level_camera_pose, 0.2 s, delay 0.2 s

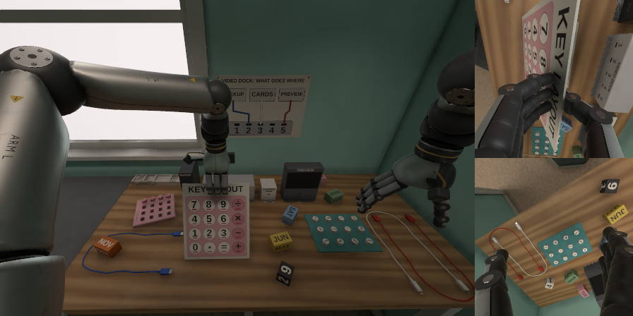R 371 331 308, 0 100 0, -92 0 40, 126, tips 0 -75 145, 23 74 147, 0 74 147, -23 74 147. L -62 407 474, 0 100 -1, -2 1 100, 2, tips 0 12 145, 23 -8 147, 0 -8 147, -23 -8 146. Base. Head 24 31. Camera 1391, 0 52 85, 100 0 0
R593583327500600500408500540126t500500500i500500500m500500500r500500500 L485602369500600499498501600002t500500500i500500500m500500500r500500500 B500500500 E500500

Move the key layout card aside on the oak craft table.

L485599361500600499498501600000t500493497i500504499m500504499r500503499
